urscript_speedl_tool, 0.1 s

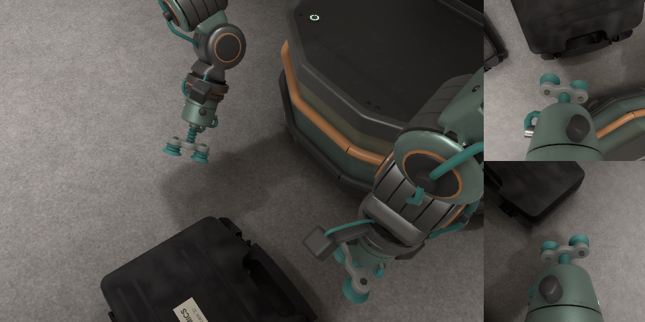R -92 585 473, -30 77 -57, -93 -37 -1, 40. L 135 518 236, -15 99 0, -12 -2 99, 40. Camera 732, 0 78 62, 100 0 0

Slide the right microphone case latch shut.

speedl(in_tool([0.001, -0.076, 0.076, -0.25, 0.19, 0.13]), a=5) # right
rq_move(0) # right
speedl(in_tool([0.000, 0.000, 0.000, 0.00, 0.00, 0.00]), a=5) # left
rq_move(0) # left
